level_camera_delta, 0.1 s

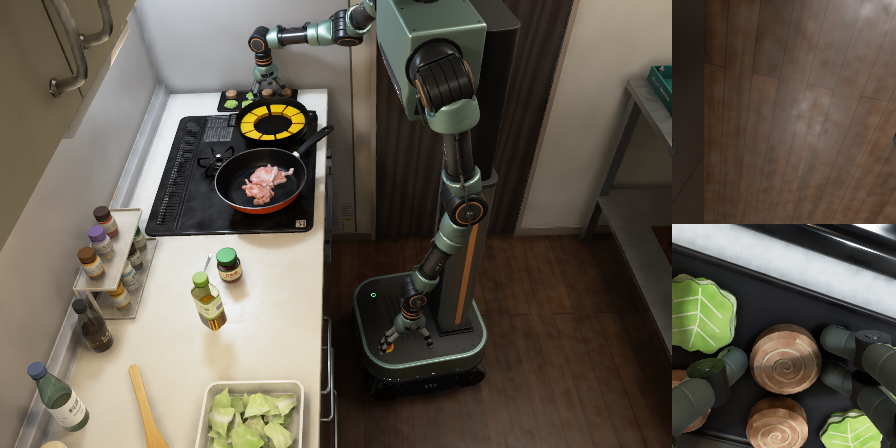R -296 1189 1807, 0 100 0, -94 0 -35, 42, tips 0 -30 146, 12 29 147, -12 29 147. L 140 1508 951, -8 99 -11, 99 9 13, 126, tips 0 75 145, 12 -74 147, -12 -74 147. Base. Camera 2063, -3 72 70, 100 5 0

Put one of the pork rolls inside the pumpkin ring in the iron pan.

R500500500500500500490t500505500i500495500m500494500 L500500500500500500500 B500500500
